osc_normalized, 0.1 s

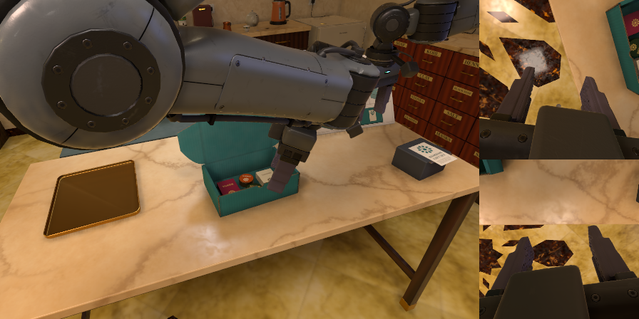R 150 -167 1077, 0 0 -100, -38 -92 0, 70. L 198 180 1069, 27 15 -95, 48 -88 0, 59. Base. Camera -31 552 1402, 54 -62 -57, -77 -63 -4

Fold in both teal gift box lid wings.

[0.037, -0.003, -0.003, 0.005, -0.008, 0.083, 0.07, 0.039, -0.007, 0.000, 0.000, 0.008, -0.083, -0.18, 0.000, 0.000, 0.000]
